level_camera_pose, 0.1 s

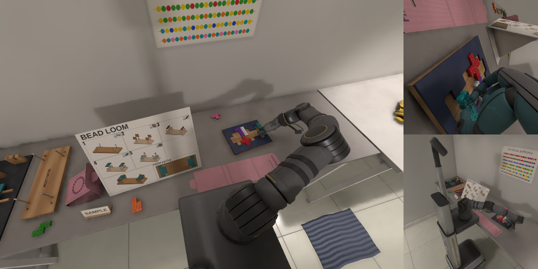R 321 685 508, -14 91 38, -94 0 -34, 8, tips 15 25 90, 15 52 92, 5 37 53. Base. Camera 724, 0 81 58, 100 0 0
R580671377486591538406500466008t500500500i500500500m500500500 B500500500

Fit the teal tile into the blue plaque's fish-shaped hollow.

R580673377485591539407500464000t501508497i501492496
